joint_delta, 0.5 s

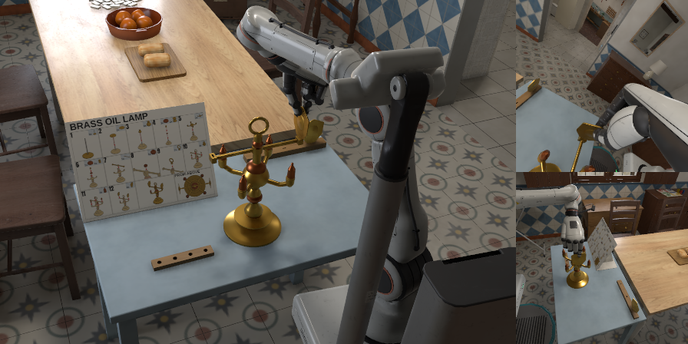R joints -22 12 82 -81 126 65, 569 53 1144, -1 -5 -100, 1 -100 5, 0, tips 21 53 177, 24 73 178, 9 64 90, -14 61 81, -31 58 73. Torso joints 462. Camera -686 578 1975, 75 -24 -62, -27 -96 5

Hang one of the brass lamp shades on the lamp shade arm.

R502504452465539436502t500493500i499505501m500500502r500500501l501500500
